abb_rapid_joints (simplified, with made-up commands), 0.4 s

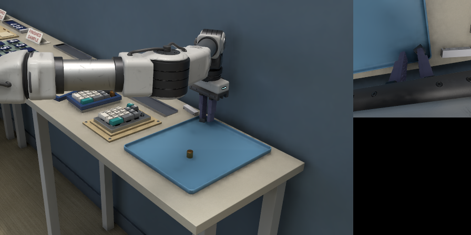R joints 20 87 -95 68 -91 84 -146, 856 156 28, 0 0 -100, -25 97 0, 21. Torso joints 627. Base. Camera 225 -798 593, 43 78 -45, 88 -47 3
MoveAbsJ [19.7,87.2,-94.7,67.9,-90.9,84.3,-146.2], v10, fine, tool0;
g_MoveTo 20.8;
Set_torso [626.5];
Set_base [0.0,0.0,0.0];

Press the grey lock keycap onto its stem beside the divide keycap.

MoveAbsJ [22.2,87.2,-95.1,71.8,-91.2,84.1,-144.9], v40, fine, tool0;
Set_base [0.1,0.1,0.0];
